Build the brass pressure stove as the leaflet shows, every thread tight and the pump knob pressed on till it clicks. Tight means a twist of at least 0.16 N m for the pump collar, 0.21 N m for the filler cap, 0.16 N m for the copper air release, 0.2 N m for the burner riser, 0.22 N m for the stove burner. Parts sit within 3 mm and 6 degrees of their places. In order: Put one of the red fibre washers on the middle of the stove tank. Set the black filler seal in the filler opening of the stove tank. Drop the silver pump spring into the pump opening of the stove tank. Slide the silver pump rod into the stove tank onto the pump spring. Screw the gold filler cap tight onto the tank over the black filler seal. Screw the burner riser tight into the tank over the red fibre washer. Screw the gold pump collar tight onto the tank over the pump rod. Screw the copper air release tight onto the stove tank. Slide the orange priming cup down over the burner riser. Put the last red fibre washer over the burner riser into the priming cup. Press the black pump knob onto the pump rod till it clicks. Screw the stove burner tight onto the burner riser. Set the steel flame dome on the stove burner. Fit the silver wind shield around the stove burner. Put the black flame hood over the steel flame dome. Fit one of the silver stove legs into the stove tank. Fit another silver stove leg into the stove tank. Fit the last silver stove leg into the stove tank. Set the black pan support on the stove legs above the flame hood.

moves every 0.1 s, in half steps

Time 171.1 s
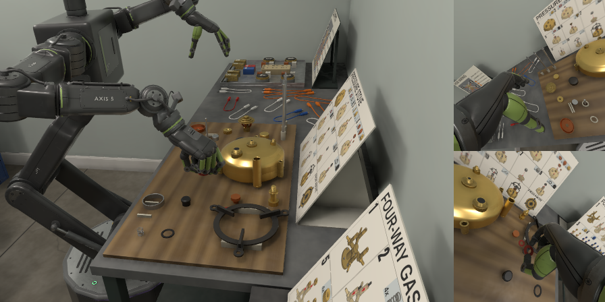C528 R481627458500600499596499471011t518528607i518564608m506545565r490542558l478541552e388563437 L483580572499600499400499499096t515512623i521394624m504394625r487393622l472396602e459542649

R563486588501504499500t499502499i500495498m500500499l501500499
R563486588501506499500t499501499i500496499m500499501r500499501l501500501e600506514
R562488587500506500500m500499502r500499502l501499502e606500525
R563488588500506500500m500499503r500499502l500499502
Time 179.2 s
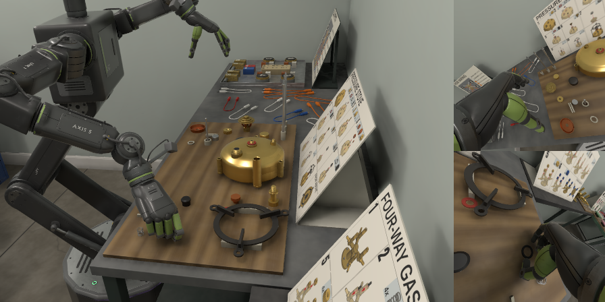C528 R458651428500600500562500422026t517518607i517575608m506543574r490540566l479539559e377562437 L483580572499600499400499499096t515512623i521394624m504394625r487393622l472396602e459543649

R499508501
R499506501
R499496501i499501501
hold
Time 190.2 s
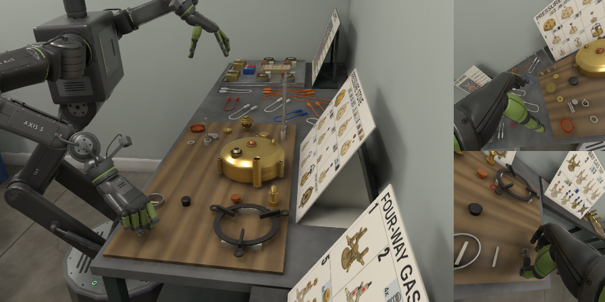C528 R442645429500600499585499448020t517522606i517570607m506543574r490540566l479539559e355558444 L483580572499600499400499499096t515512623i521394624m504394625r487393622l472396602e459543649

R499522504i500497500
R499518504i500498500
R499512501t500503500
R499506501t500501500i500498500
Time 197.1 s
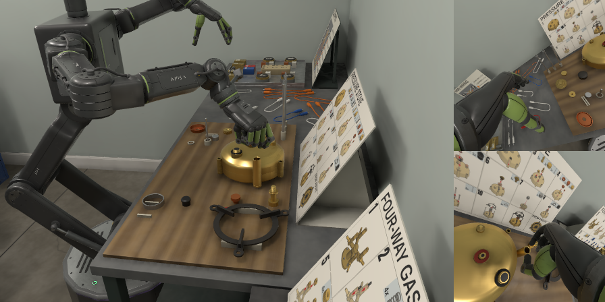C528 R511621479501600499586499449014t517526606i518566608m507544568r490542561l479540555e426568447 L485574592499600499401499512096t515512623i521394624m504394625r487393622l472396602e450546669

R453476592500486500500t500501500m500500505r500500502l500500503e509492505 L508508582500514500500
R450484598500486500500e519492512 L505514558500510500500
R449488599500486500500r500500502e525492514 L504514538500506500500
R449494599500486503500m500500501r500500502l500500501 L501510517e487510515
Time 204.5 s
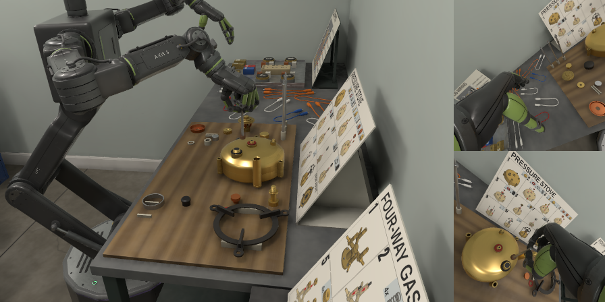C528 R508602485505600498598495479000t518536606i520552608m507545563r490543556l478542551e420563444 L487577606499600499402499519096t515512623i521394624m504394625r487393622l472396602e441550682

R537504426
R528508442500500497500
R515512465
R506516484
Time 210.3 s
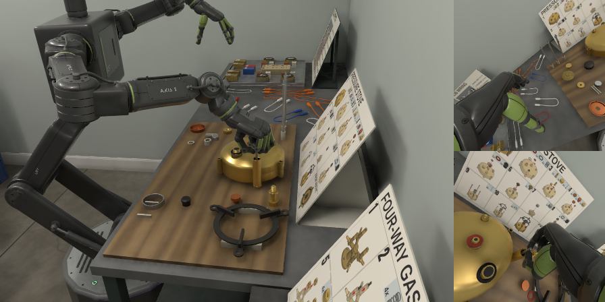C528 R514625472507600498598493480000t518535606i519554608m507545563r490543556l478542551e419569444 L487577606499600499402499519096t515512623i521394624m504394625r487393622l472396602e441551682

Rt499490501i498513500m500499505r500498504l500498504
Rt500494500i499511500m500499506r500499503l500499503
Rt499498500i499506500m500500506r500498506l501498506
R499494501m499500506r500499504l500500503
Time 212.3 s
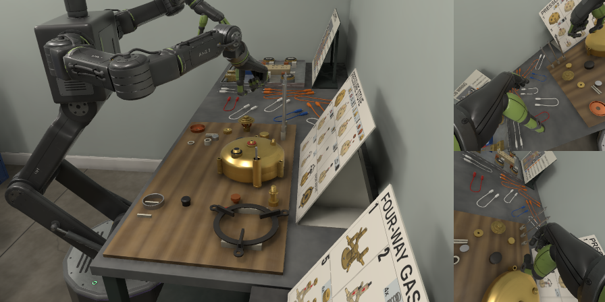C528 R515604535502600501564498577012t518528607i517566608m506543574r490540566l478539560e447564465 L487577606499600499402499519096t515512623i521394624m504394625r487393622l472396602e441551682

R556516585500456500500
R549524571500462500500
R534528543500474500500
R517532523500486500500
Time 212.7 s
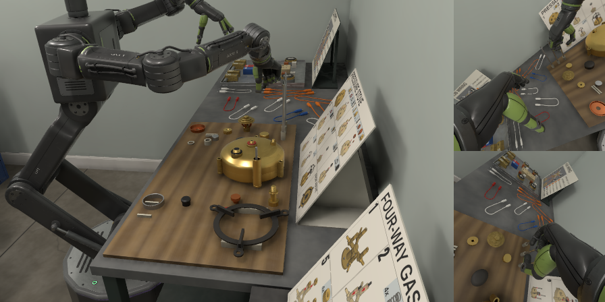C528 R525609551500600501539499592012t518528607i517566608m506543574r490540566l478539560e459568484 L487577606499600499402499519096t515512623i521394624m504394625r487393622l472396602e441551682

R506526505
R501518499
R500508497500500497500
R499502499
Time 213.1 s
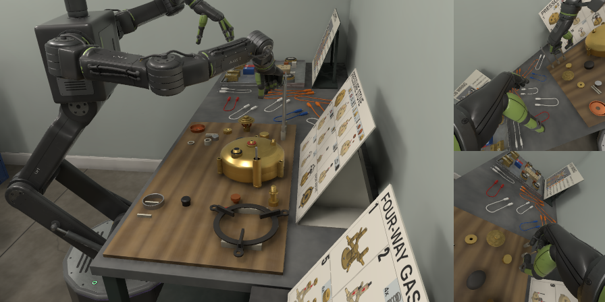C528 R527614552500600501537499593012t518528607i517566608m506543574r490540566l478539560e460571486 L486577606499600499402499519096t515512623i521394624m504394625r487393622l472396602e441551682

hold
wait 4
R497496497
hold
R497498497
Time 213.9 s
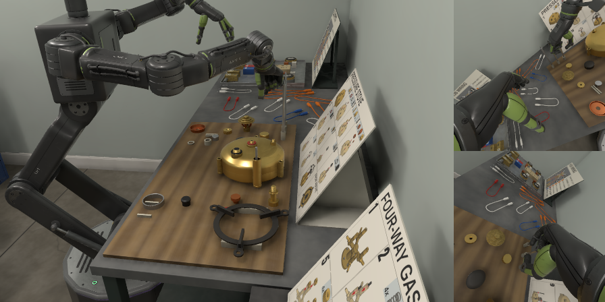C528 R527614551501600501538499593012t518528607i517566608m506543574r490540566l478539560e459571486 L487577606499600499402499519096t515512623i521394624m504394625r487393622l472396602e441551682

hold
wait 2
Rt500498504i500504506m500500505
Rt500487514i500516515m499501520
Rt501475517i502529516m498529544
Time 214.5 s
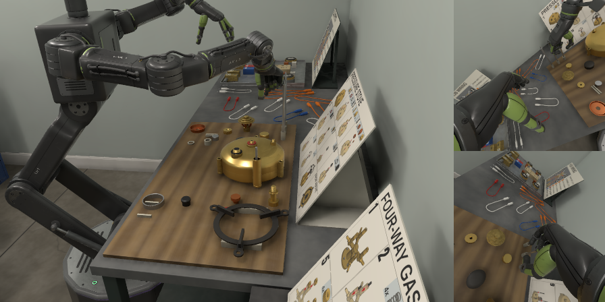C528 R527614551501600501537499593014t518527610i517569613m506543578r490540566l478539560e459571485 L487577606499600499402499519096t515512623i521394624m504394625r487393622l472396602e441551682

Rt500467511i503530508m500555543
Rt498473503i506521501m501552526
Rt497485499m502535506
Ri503504499m501516500
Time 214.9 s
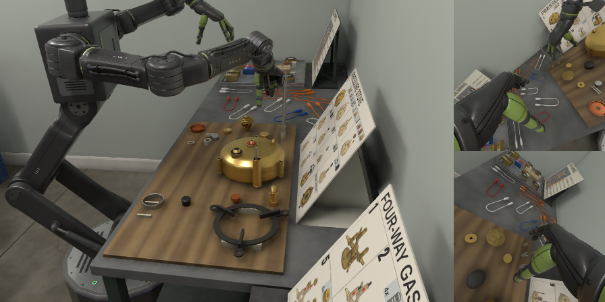C528 R527614551501600501537499593096t516489624i522605625m506599626r490540566l478539560e459571485 L487577606499600499402499519096t515512623i521394624m504394625r487393622l472396602e441551682

hold
hold
Lt514491502i501494498m500497500
Lt545465498i502482491m500486497r499494498l499499499
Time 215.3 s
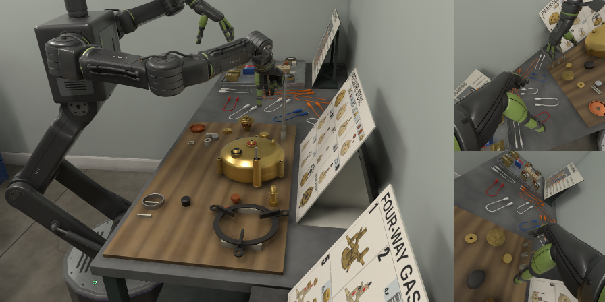C528 R527614551501600501537499593096t515488623i523602625m506607625r490540566l478539560e459571485 L487577606499600499402499519096t519510624i521393624m504393625r487393622l472396602e441551682

Lt559435481i504473484m500477494r498484493l497496498
Lt540415461i504470477m500466485r496470483l493489492
Lt500420454i503481484m500472484l490481483
Lt478448470m500480484r497481485l492487488
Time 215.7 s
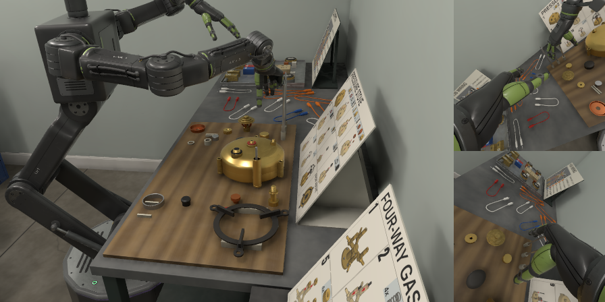C528 R527614551501600501537499593096t515488623i523602625m506607625r490540566l478539560e459571485 L487577606499600499402499519047t578421589i526361602m504357612r484365607l465385595e441551682

Li501497496m500490490r499491491
Lr499494494l498498497
Rt500508501i501498500m500495500 Lt495497499i500500499l499498497
Rt500516501i501490500m500488500 Li501497496
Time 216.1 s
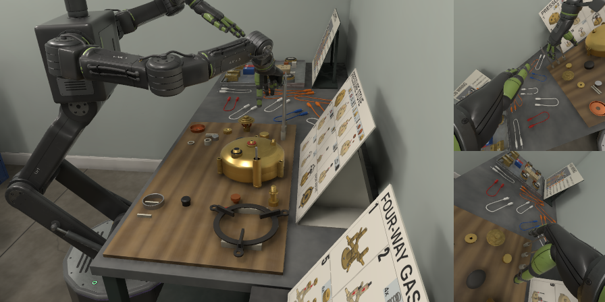C528 R527614551501600501537499593096t515490624i523601626m506605625r490540566l478539560e459571485 L487577606499600499402499519028t557397575i526360602m504347602r482355597l461380589e441551682

Rt500515501m500488500
Rt500512500i500494499m500488500
Rt500513500i500492499m500488500 Lr500500499
Rt500507500i500490500m500488500 Lt501500500i500497496
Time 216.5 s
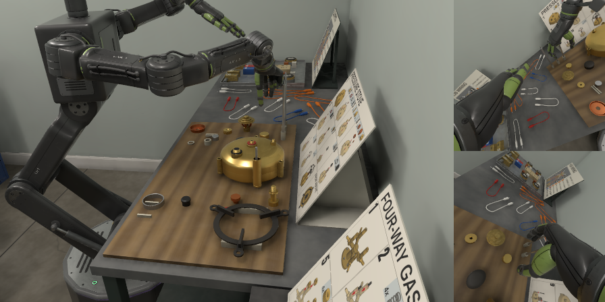C528 R527614551501600501537499593066t515509625i524590626m506589625r490540566l478539560e459571485 L487577606499600499402499519027t555396575i527360601m504347602r482355598l461380589e441551682

Rt500505500i500489500m500490500 Lr500501500
Rt500503500i500495500m500495500 Lt501500500r500500501
Rt500499500i500500499m500499500
Rt500506499i500497499m500497499r500500499l500500499 Lt499500500
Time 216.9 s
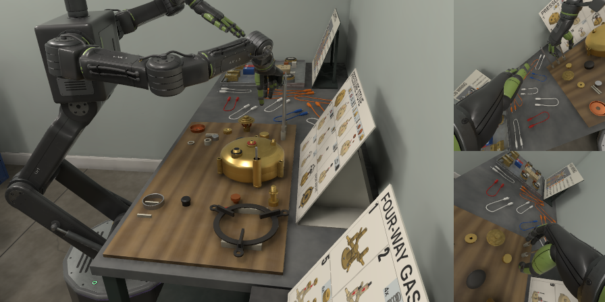C528 R527614551501600501537499593051t515514625i524580625m506580625r490540566l478539560e459571485 L487577606499600499402499519028t557397574i526360601m504347602r482355597l461380589e441551682

Rt500501500i500498500m500498500r500501500l501500500 Lt497499500r500501500
Rt500506499i500496500m500496499r500500499l500500499
Rt500499500i500500501m500500501r500500501l500500501 Lt499499500
R496512499m500501500 Lr500501500
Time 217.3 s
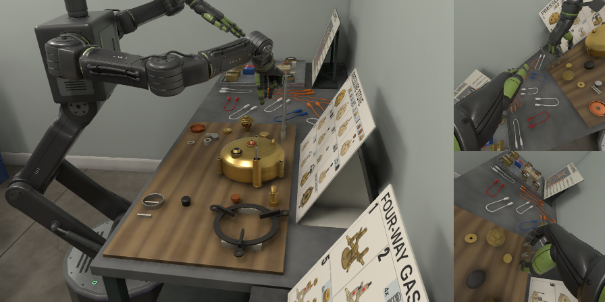C528 R527614551501600501537499593044t515518624i524577625m506577625r490540566l478539559e459571485 L487577606499600499402499519027t555396575i526360601m504347602r483358601l461380589e441551682

R496528499i500501500 Lr500501500
R497538497 Lt501500500r500496495
R499540499r500500499
R497540500e497516503
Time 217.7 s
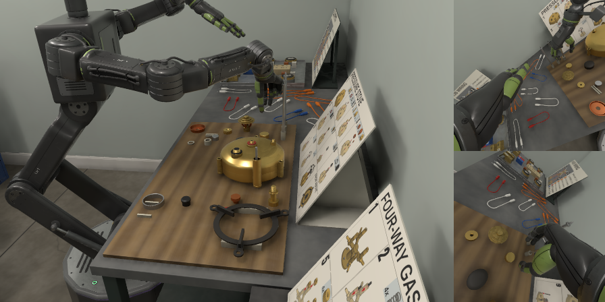C528 R526622551501600501537499593048t515516624i524578625m506578625r490540567l478539560e459575485 L487577606499600499402499519028t556396574i526360601m504347602r483359602l461380589e441551682

R497540500e499516504 Lt497499500
R496538499e499518504 Lt496499500
R496540499e499518504 Lt498499500r500501500
R499538499e499520507 Lt502501500r499497496
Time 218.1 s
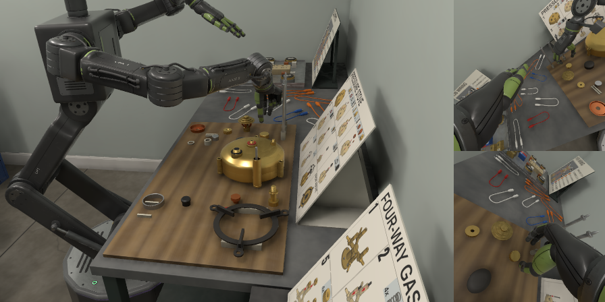C528 R526630551501600501537499593048t515516624i524578625m506578625r490540566l478539560e458578486 L487577606499600499402499519027t553395574i526359601m504347602r483358601l461380589e441551682

R497540500e498526509 Lt502501500
R496540499e499520507
R497538497
R497538500 Lr500497496
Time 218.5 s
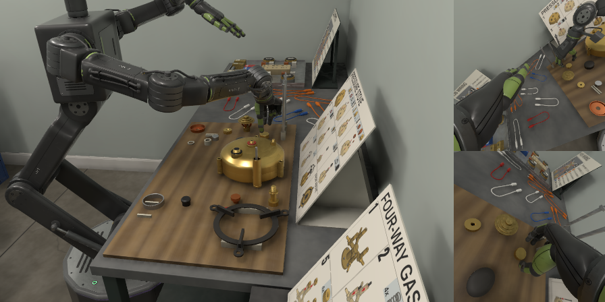C528 R526640551501600501537499593048t515516624i524578625m506578625r490540566l478539560e458582487 L487577606499600499402499519028t555396574i526359601m504347602r482358601l461380588e441551682

R497534500 Li500501500
R497528500 Li500497496r500501500
R499518499 Lr500497496
R497508500
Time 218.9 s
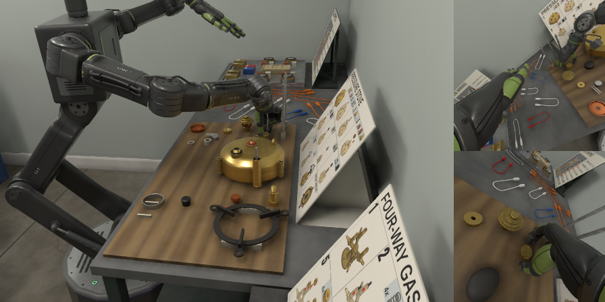C528 R526646551501600501537499593048t515516624i524578625m506578625r490540566l478539560e457586488 L487577606499600499402499519027t555396574i526360601m504347602r483360603l461379588e441551682

hold
R499498499
hold
Rt500504500i500495500m500496500 Li500501500
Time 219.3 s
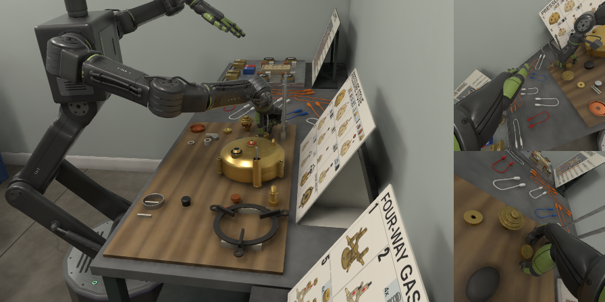C528 R526647551501600501537499593048t515516624i524578625m506578625r490540566l478539560e457586488 L487577606499600499402499519028t555396574i526359601m504347602r483358601l461379588e441551682

Rt500505500 Li501497496
Ri500495500m500496500 Ll499498497
Rt500504500i500495500m500496500
Rt500503500i500495500m500496500 Li500497496
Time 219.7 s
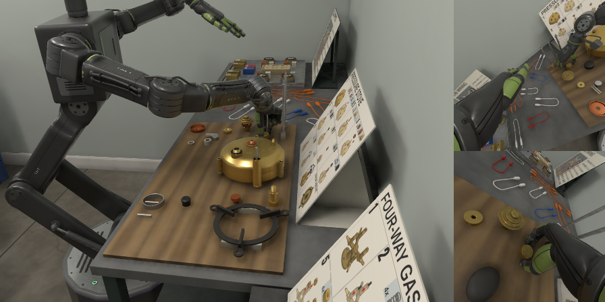C528 R526647551501600501537499593038t515520624i524572625m506573625r490540566l478539560e457586488 L487577606499600499402499519028t555396574i527359601m504347602r483358601l460379588e441551682

Rt500503500i500495500m500496500 Li500497496
R497498500t500504500i500495500m500496500 Li500501500
Ri500495500m500496500 Li500497496
Rt500504500i500499500m500496500
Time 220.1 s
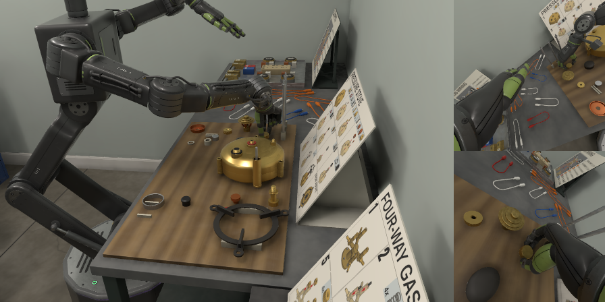C528 R526647551501600501537499593029t515523624i524567626m506567625r490540566l478539560e457586488 L487577606499600499402499519027t555396574i526360602m504347602r483358601l460379588e441551682

Rt500499500m500496500 Lr500501500
Rt500501500i500498500m500501500 Lr500497496
Rt500507499i499495499m500498499l501500499 Li500501500
Rt501515497i499492498m500495498r500500497l501500497 Li500497496r499495494
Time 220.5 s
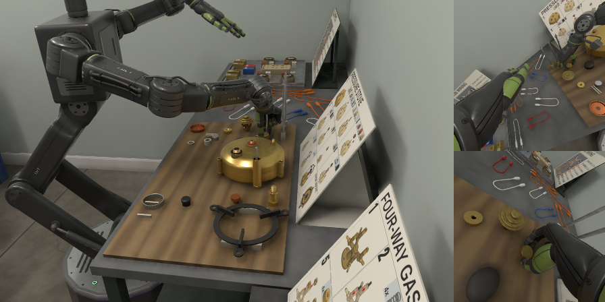C528 R526647551501600501537499593028t515523625i524566626m506567625r490540566l479539560e457586488 L487577606499600499402499519027t555396574i526361602m504347602r483358602l460379588e441551682

Rt501519495i499491497m500492497
Rt501515496i499492498m500494498r500500497l501500497
Rt501515496i499491498m500494498r500500497l501500497 Li501497496r500501500
Ri498491498r500500497 Li501497496r500497496
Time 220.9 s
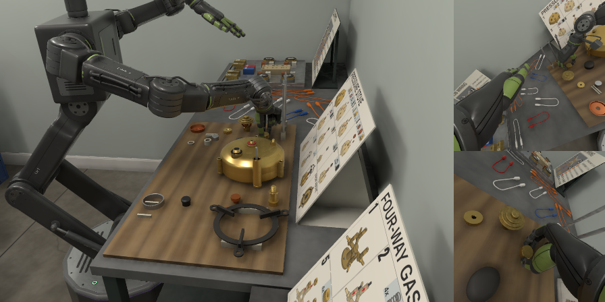C528 R526647551501600501537499593026t515525624i524566625m506566625r490540562l479539556e457586488 L487577606499600499402499519028t555396574i526359601m504347602r483359602l460379588e441551682

R497496500t501516496m500493498r500500497l500500498 Li500501500
R499482499t502516496r500500497l500500498 Li500497496
R497466497l500500498 L499500499
R485446492500506500500t502517496i499490497r500501498l500501498 L501508484499508499500
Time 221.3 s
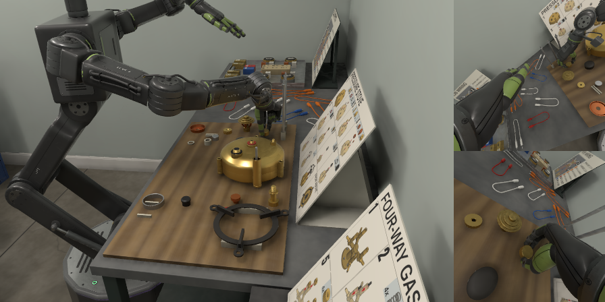C528 R525642551501600501538499593026t515525624i524566626m506566625r491540558l479539553e457585487 L487577606499600499402499520028t555396574i526360601m504347602r483358601l460379588e441551682

R471434482500512500500 L504518466497516497500r500501500
R451432465500522500500l500501499 L509524441495528493500i500501500r500497496
R432438450501530501500m499492497r499501499l500501499e455456409 L515524417492538491500i501497496
R423450442501534501500 L520526403490544491500
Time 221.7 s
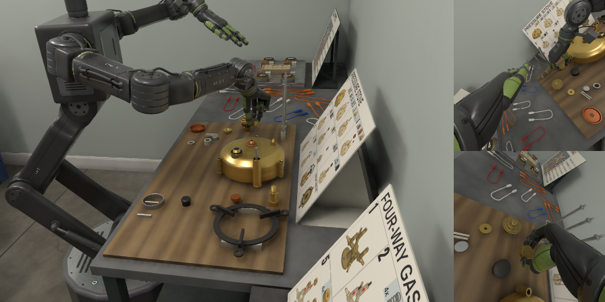C528 R514629543501600501554499584026t515525624i525565626m506566625r490541557l479541552e451577472 L490582592503600494409505542027t555396574i526360602m504347602r483358602l460379588e446555678

R426460439501536501500 L521528398488546489500e536532460
R434470436499538501500r500502499l500501499 L522532397487548488500e536536454
R444472431499538501500 L521534398487548488500r500501500e535540448
R456478426501538501500 L521540401488546489500i500501500r499497496e534544444
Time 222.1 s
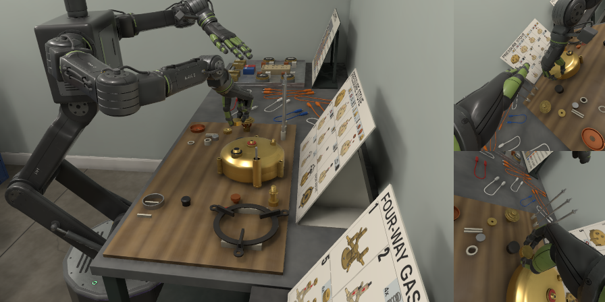C528 R501623528501600500575499566026t515525624i525565625m505565625r490543556l478542551e437571455 L495590569507599484430516570028t555396574i527359600m504347602r483360603l460379588e454562668

R466480421501538501500 L521542401488546489500i500497496e531546442
R478486416499538501500 L520550405488544489500e526548440
R488488414499538501500 L520558411488542489500
R498488412499538501500 L519566418488540489500i500497496r500497496
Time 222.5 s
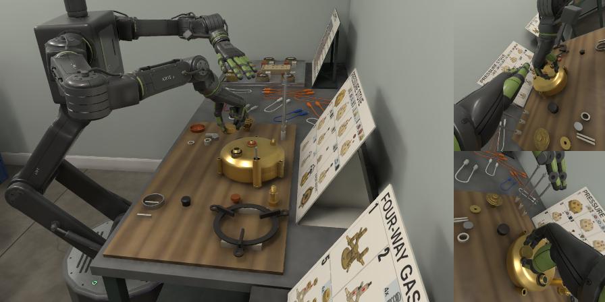C528 R497620510501600500591499542026t515525624i525565625m505565625r490543556l478542551e423568446 L500601548507597475458526587028t555396574i526359600m504347602r482358601l460379588e460572654

R505486410500536500500 L517574424490536491500i500501500
R512490414500534500500 L513584437491530492500i500497496
R514496421499532501500 L511594448493526493500
R512500441499524501500 L511598464494518495500
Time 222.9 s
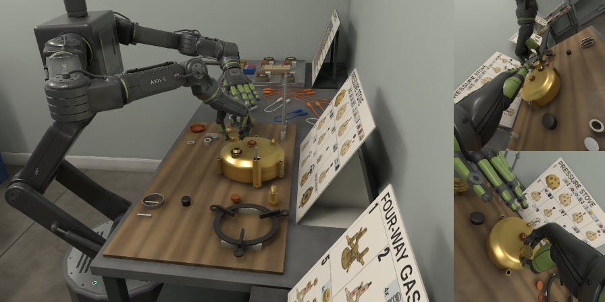C528 R500619492500600500598500518026t515525624i525565625m505565625r490543556l478542551e415568442 L503621535505595468479532592028t555396574i526359601m504347602r483358601l460379588e461586641

R508504464499514499500 L507598477496510496500
R503510484499506499500 L501582490498506496500i500501500l500498497e486544474
R498512496 L497564497i501498497e489530485
R497508503 L497546503500500500500i501497496
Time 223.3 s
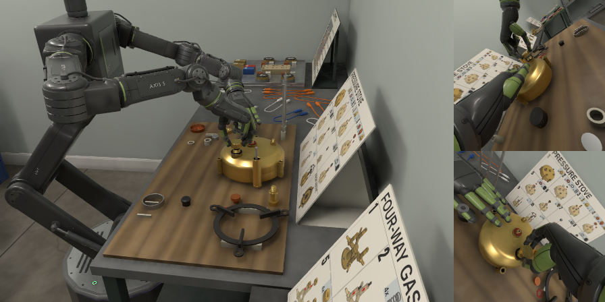C528 R501622488501600500599499514026t515525624i525565625m505565625r490543556l478542551e414568442 L504637532505594467483533593027t555396574i526361602m504347602r483358601l461379588e458596634

R497502503 L497534503
Rt503518495i498490497 L499520501
L499518504
L498518506i500497496
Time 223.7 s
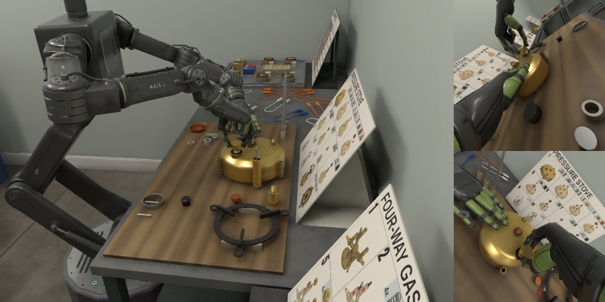C528 R501622488501600500599499514026t516525624i524565625m505565625r490543556l478542551e414568442 L504643533505594467483533593028t555396574i527359600m504347602r483357601l461379588e457599633

L498518506i500497496
L498522506i500498496m501501502r500498497
L498528506i500498497m501501502r500498497
L498532506i500499498
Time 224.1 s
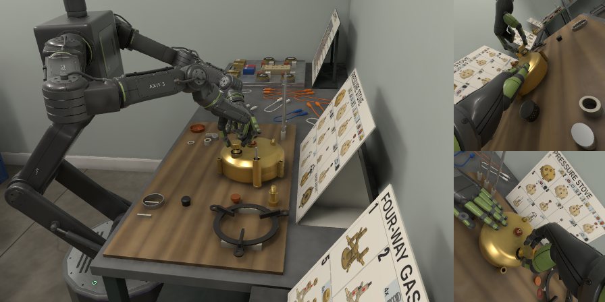C528 R501622489501600500599499514026t516525624i524565625m505565625r490543556l478542551e414568442 L504645533506593464483536592032t555396574i527355596m504343598r483354596l461379588e455602633

L496534507i500503502r499500499
L496530507i500501500r499504503
Li500504503m500505507r499504503
Li500504503m501506508r499504503
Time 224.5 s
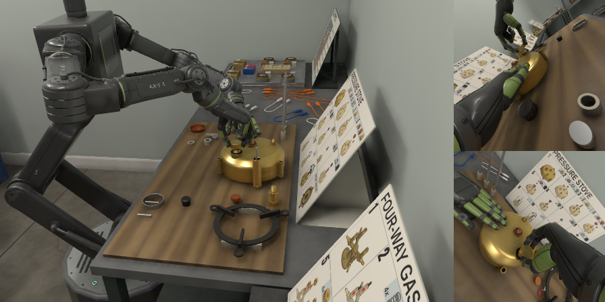C528 R501622489501600500599499514026t516525624i524565625m505565625r490543556l478542551e414568442 L504646533507592462483538591033t555396574i527354594m504342596r483353595l461379588e454604633

Rt501518495 L496526507i500504503r499505503
Li500504502m501507508r499504502
Li501502500r499502500
R500498503 Li500504503m501509511r499501499
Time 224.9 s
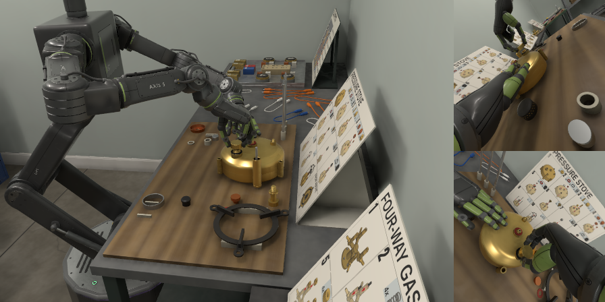C528 R501622489501600500599499514026t515525624i524565625m505565625r490543556l478542551e414568442 L504647533507592462483538591034t555396574i527353590m504340594r482351591l461379587e454604633

R502498504 Li500504504m500509511r499503502
Li500505506m500510512r499504504
Li500505507m500511513r500504506
L498518506i500505508m500513515r500504506
Li500506508m500515516r500504507
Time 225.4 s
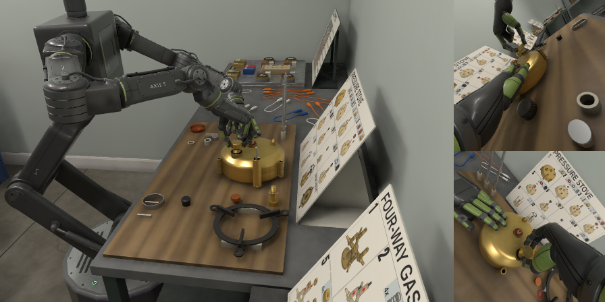C528 R501622489501600500599499514026t515525624i524565625m505565625r490543556l478542551e415568442 L504647533507592462483538591034t555396574i527353591m504341594r481352591l461379587e454604633

R499498501 Li500506508m500515517r500505507
R499502501 Li500508509m500516517
R499508501 Li500508509r501505506
R499510501 Li500508509m500516517r501505506
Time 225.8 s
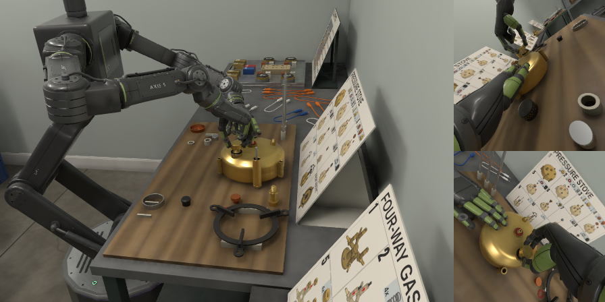C528 R501623489501600500599499514026t515525624i524565625m505565625r490543556l478542551e415569442 L504646533507592462483539591032t555396574i527355593m505343597r482353594l461378587e454604633

R499508501 Li499508509m500516517r501505506
R499508501 Li499508509m500517517r501505506
R499506501 Lm500519518r501505507
Li499506507m500519519r501505507
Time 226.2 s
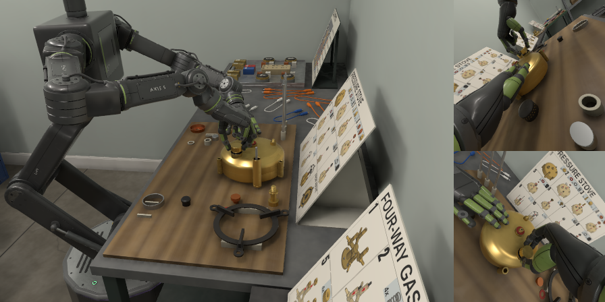C528 R501625489501600500599499514025t515525624i524565625m505565625r490543556l478542551e415569442 L504646533507592461483539590031t555396574i527356595m505344599r482355596l460378587e454604633

Rt501517496i498490497m501493498 Li499506507m500519518r501506507l499497497
Li499506507m500520519
Lm500521519r501505505
R499504501500518500500t501522494i498488497m500491497 Lr501505506l500501500
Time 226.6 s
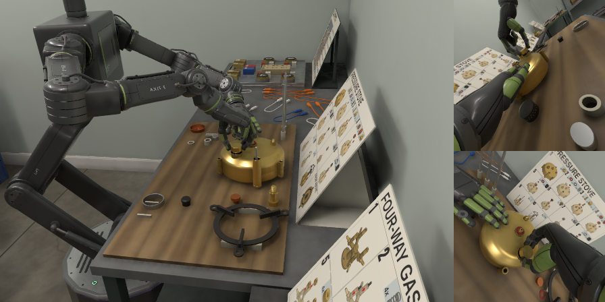C528 R501625489501600500599499514026t515525624i524565625m506566625r490543556l478542551e415569442 L504645532508592461483540590030t555396574i527357597m505345600r482355598l460376584e454604633

R499504501499554501500t501523493i498487496m500491496
R499504501500584503500t503523493 Lm500521519r501505505
R501504501501600501500m499490496 Lm500522519r501506506
R501504501500604500500 Lr501505505
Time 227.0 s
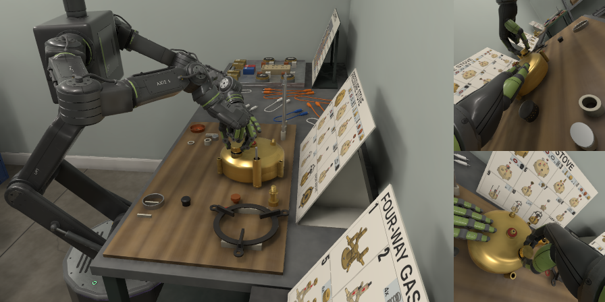C528 R501625489501600500592499462025t513525624i524565625m506566625r490543556l478542551e422571446 L504645532508592461483540590030t555396574i527357597m505346601r482356598l460377585e454604633

R500502500499606501500e579516549 Li499505506
R500502500499606501500 Lm500522519r502504504
R501502501499606501500e577510561
R500504503499606501500e575492564 Li499504504
